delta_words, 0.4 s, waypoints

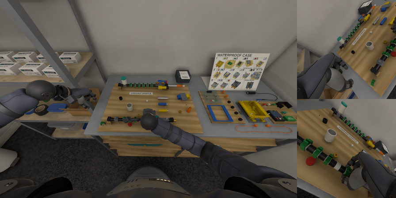R -14 580 306, 0 100 1, 1 -1 100, 12, tips 15 30 123, 15 71 124, 7 44 66, -9 40 59, -21 39 53. L -324 444 339, 0 100 0, -37 0 -93, 20, tips 15 -22 124, 15 -71 125, 6 -43 74, -10 -40 66, -22 -39 60. Base. Head 0 50. Camera 630, 0 77 64, 100 0 0

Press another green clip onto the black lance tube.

R right 2 up 21 near 1 tipaway 0 open 5t500498499i500505500m500500500r500500500l500500500 L right 16 down 82 near 29 ccw 24 close 4t500499500i499502500m500500500r500500499l500500500 B500500500 E501500
